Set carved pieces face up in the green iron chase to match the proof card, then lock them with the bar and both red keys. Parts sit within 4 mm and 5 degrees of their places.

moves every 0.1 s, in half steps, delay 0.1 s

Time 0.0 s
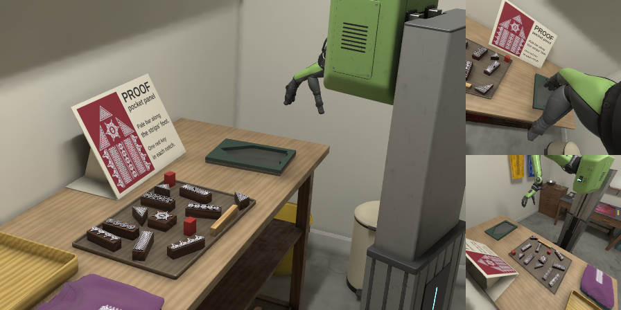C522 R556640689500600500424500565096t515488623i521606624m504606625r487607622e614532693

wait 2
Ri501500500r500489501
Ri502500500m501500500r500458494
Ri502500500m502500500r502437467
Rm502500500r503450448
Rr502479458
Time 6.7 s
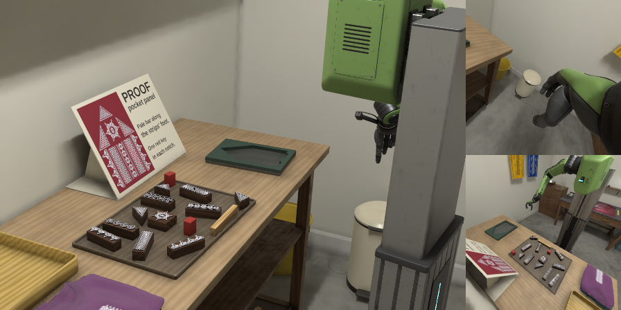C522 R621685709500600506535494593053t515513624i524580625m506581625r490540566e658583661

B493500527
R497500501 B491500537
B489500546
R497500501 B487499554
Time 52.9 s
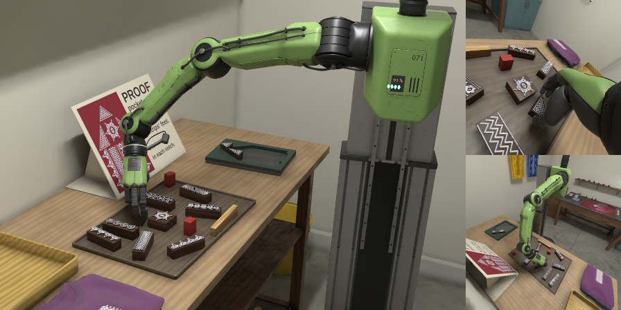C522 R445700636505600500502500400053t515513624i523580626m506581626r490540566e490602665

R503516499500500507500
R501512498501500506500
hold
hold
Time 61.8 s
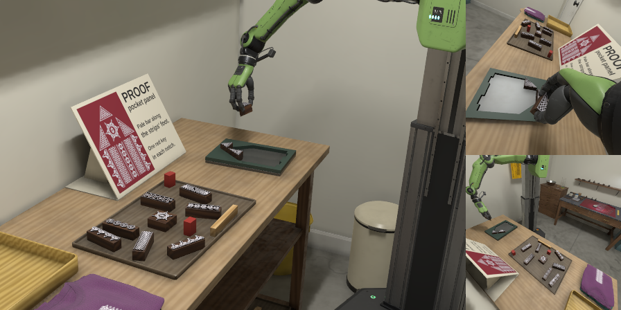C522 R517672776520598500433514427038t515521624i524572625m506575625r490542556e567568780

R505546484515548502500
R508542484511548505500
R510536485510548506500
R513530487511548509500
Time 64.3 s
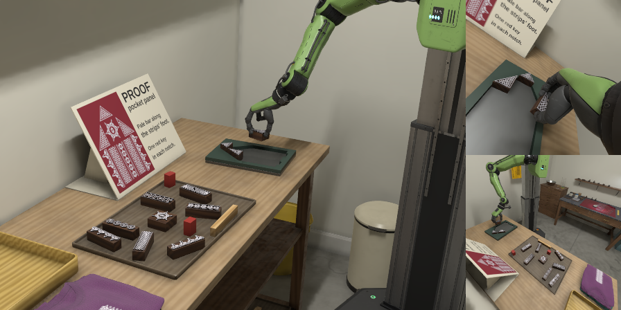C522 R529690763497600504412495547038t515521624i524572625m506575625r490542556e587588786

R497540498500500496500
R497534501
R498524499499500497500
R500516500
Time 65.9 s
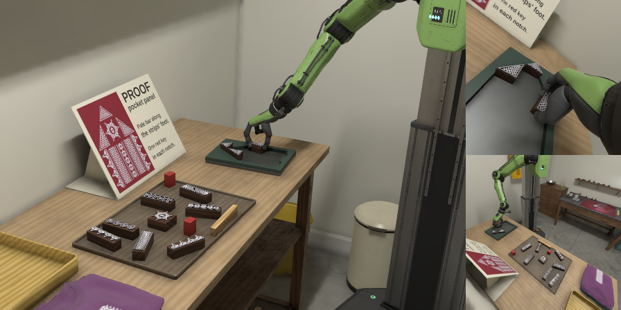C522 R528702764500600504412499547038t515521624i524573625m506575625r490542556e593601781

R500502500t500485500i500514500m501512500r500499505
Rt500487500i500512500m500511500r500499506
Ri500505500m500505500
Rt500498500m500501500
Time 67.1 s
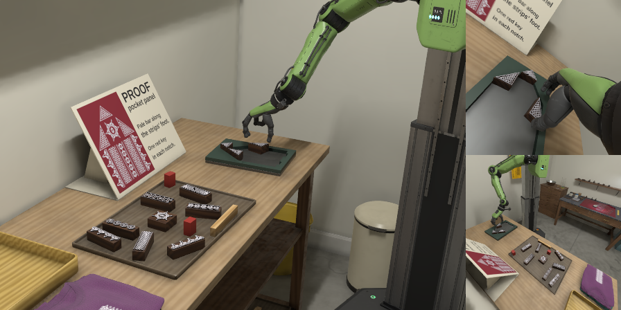C522 R528692764497600506411495545068t515506624i524588625m506588626r490540566e589592784

R467466470488516516500
R458496462471530520500m500499500
R457502463467534519500
R463500469470528517500
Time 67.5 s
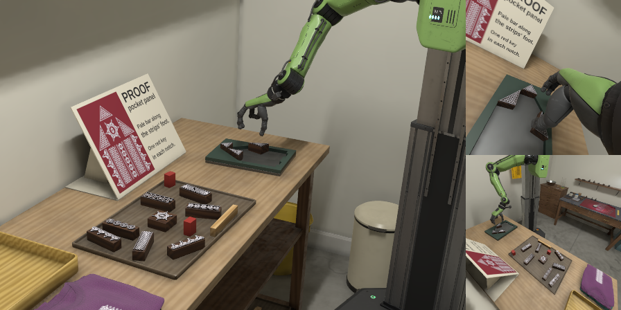C522 R521685757487599497418491556066t515506624i524587625m506587626r490540566e583587784

R473500476476520511500
R482500487486512508500
R492500495
hold
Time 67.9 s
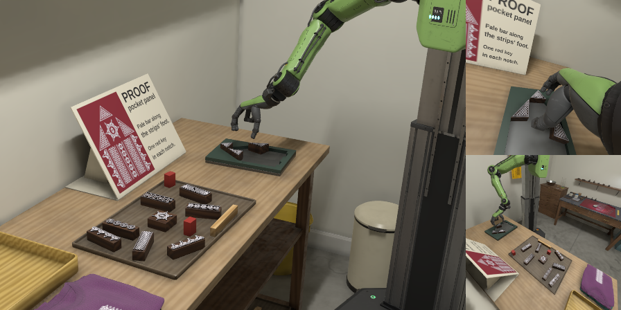C522 R516685753478597485427494568066t515506624i524587625m506587626r490540566e584592782

R500498500500500500500
hold
hold
B504500502
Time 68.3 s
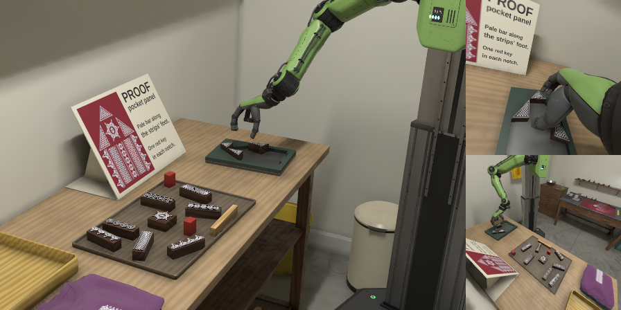C522 R515685753478596485427494568066t515506624i524587625m506587626r490540566e584592782

B514500509
R499500497 B529500518
B543501526
R493502489 B554502532
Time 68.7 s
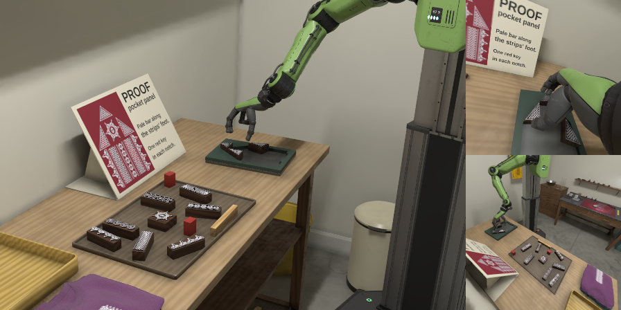C522 R509685743478596484425494566066t515506624i524587625m506587626r490540566e578592776

B560502536
B560502535
B556502533
B548501528
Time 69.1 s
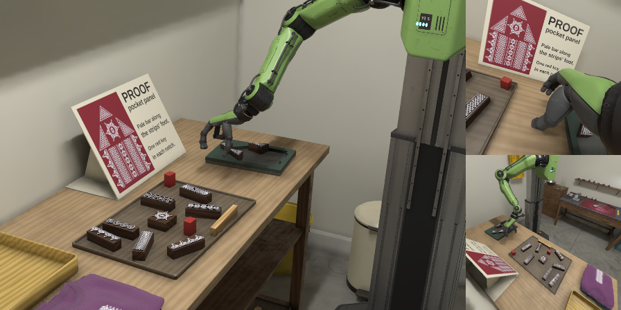C522 R490685706480596483418494558066t515506624i524587625m506587626r490540566e556592748

B535501519
B519500511
R505498508 B510500505
B514500505
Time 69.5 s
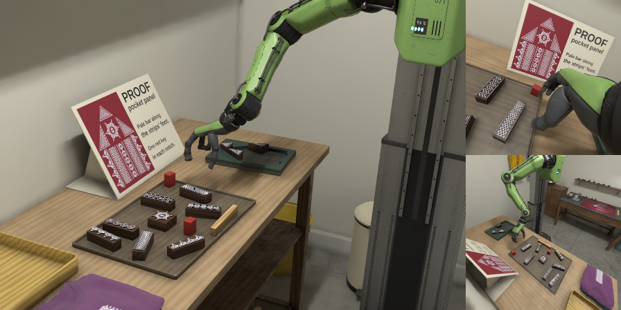C522 R482685686481597482416494553066t515506624i524587625m506587626r490540566e544592729

B528500510
B543501515
B553501519
B559501520
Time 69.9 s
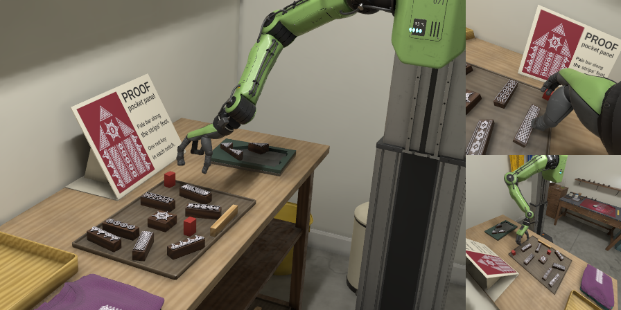C522 R475685672482596480414494551066t515506624i524587625m506587626r490540566e537592718

B560501520
R502498504 B555501519
R502498504 B546501516
B533501511
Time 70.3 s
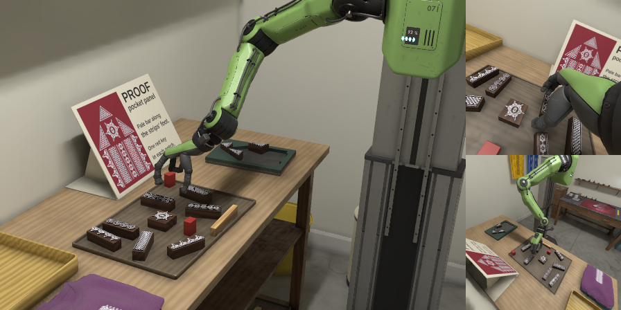C522 R463685641483596480411494546066t515506624i524587625m506587626r490540566e523592691

B518500505
hold
hold
hold
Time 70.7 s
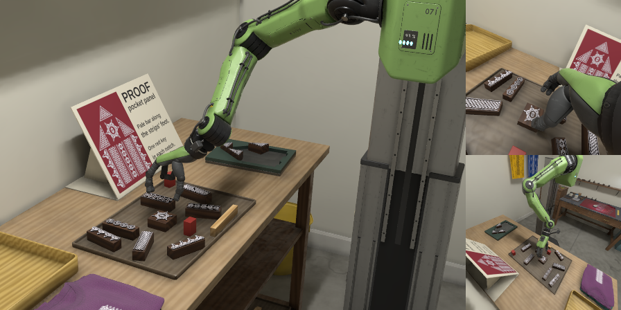C522 R461685632483597480411494544066t515506624i524587625m506587626r490540566e518592680

hold
R497500493
hold
hold
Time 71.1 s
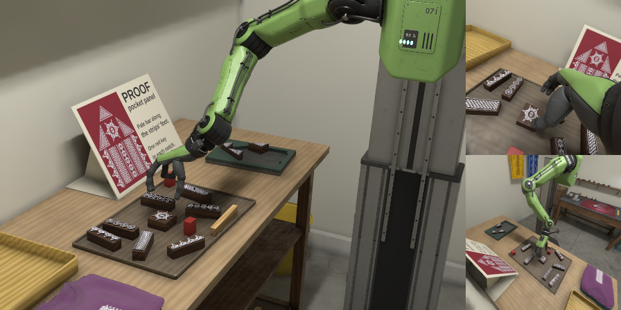C522 R461685633483596480411494544066t515506624i524587625m506587626r490540566e518592681

hold
hold
hold
R497518493501500498500
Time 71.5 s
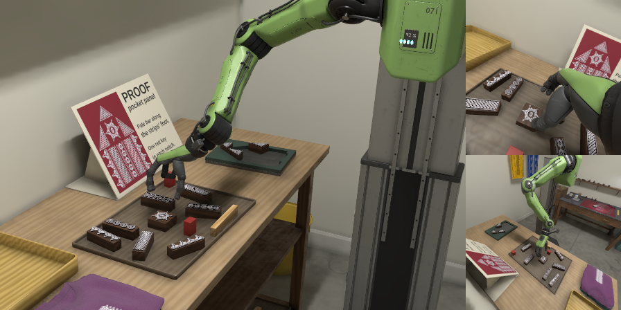C522 R461685633483596480411494544066t515506624i524587625m506587626r490540566e518592681

R495536490500500496500
R495548490
R494548491500500496500
R496542495500500496500
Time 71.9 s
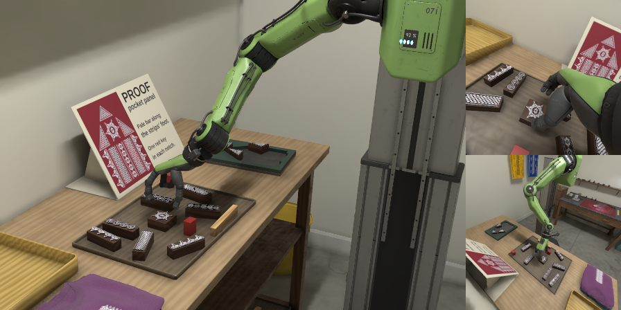C522 R460693631486597480410496544066t515506624i524587625m506587626r490540566e522600678

R498530499
R500514500
R500504500500500500500
hold
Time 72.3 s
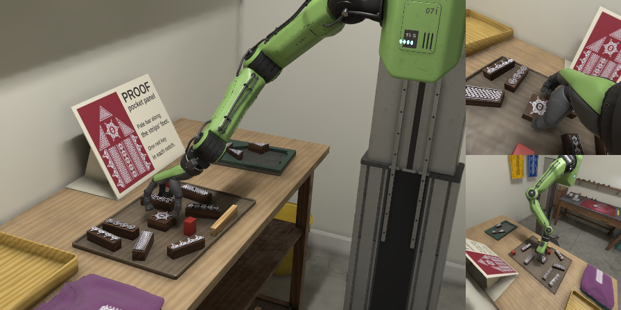C522 R459698631488597480410498544066t515506624i524587625m506587626r490540566e525606674

hold
R500504500
R500510500
R500516500499500497500
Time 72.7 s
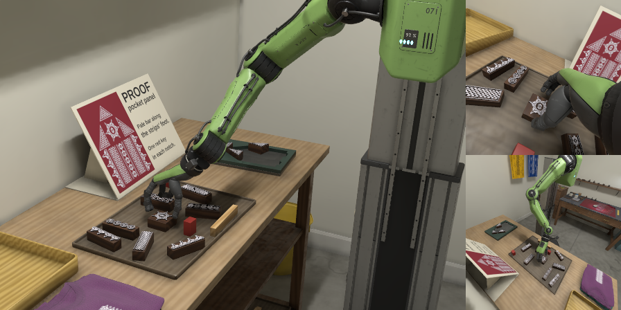C522 R459699631488597480410498544066t515506624i524587625m506587626r490540566e525607674

R498520499
R498518499
R500514500t500504500i500496500m500496500
Rt500506500i500494500m500492500
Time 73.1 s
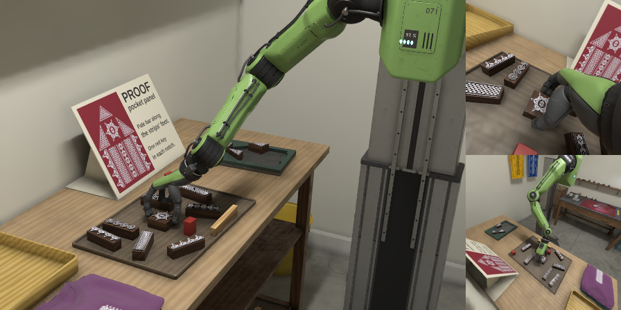C522 R459703631490597480410500544065t515507624i524587625m506587626r490540566e526610672

R500502500500502500500t500506500i500497500m500497499
Rt500503500i500497500m500497500
R500500500500500500500t500499500i500495500m500499500
Rm500500501
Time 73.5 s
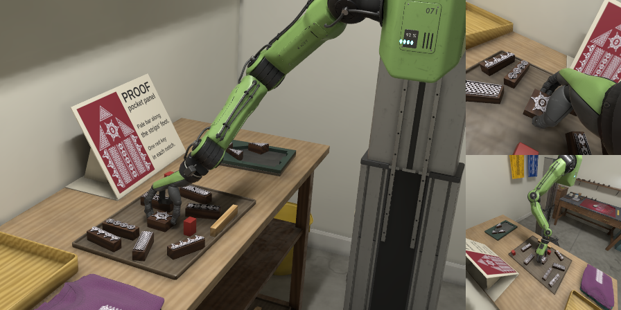C522 R459703631490597480411500545056t515511624i524582625m506582625r490540566e527611671

Rt500508500i500498500m500497500
Rt501517498i499496499m500494498r500500497
Rt501524497i499493499m500491497
Rt501521497i499491499r500500497
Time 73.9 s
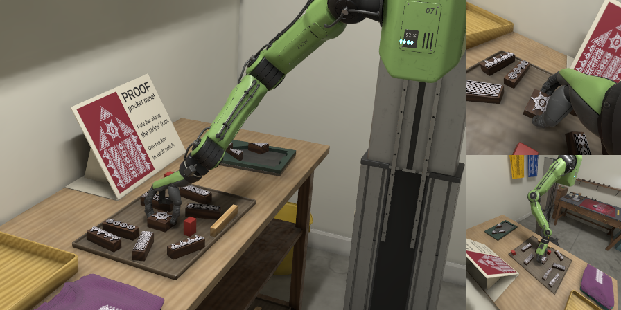C522 R459703631490597480411500545053t515513624i524581625m506581625r490541564e527611671

R500498500t501521497i499488499m500489498r500500497
R500490500
R500478500501500503500r500500497
R500464500500500504500
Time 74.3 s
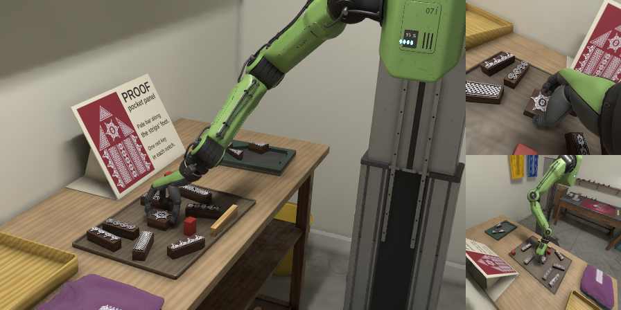C522 R459702631489597480411500545052t515513624i524580625m507581625r490541561e527610672

R501452498501500506500r500501497
R499430494505494508500
R501420484508486510500
R519450448508474503500t502521497r500501498
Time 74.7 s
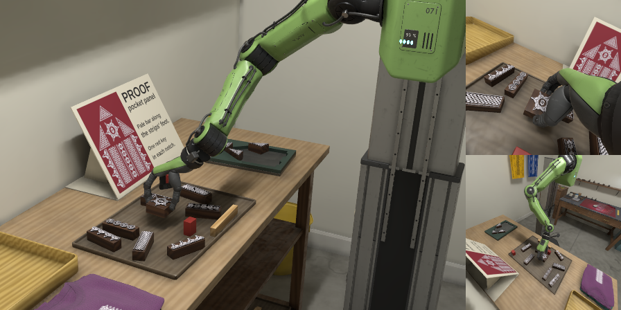C522 R459690630485597481410494542052t515513624i524580625m507581625r490541557e522602677

R539488411504464493500
R553506389501460491500
R555504386500458493500
R557502387500458496500
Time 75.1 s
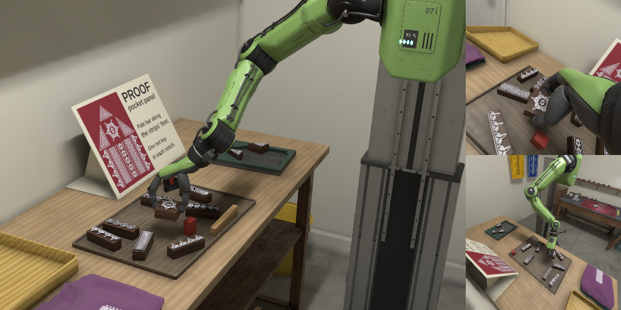C522 R467687612493598481402496518052t515513624i524580625m507581625r490542556e522602676

R558498390499458497500
R558496393498460499500
R559494395497462501500
R556492403496464502500
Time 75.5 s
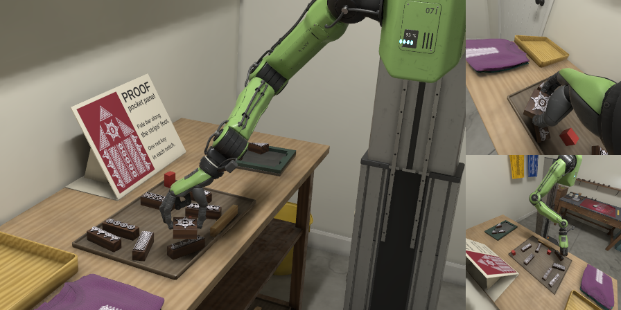C522 R479686589500598480401498489052t515513624i524580625m507581625r490542556e529614668

R553490413496466502500
R543492432498474503500
R531492451498482503500
R517496473499490502500
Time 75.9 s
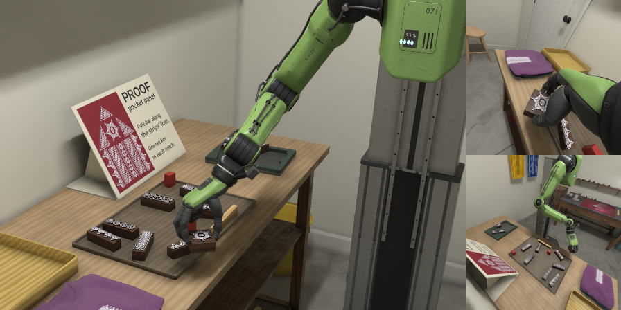C522 R489685572502598479405495468052t515513624i524580625m507581625r490542556e536623660

hold
hold
hold
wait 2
B498500500
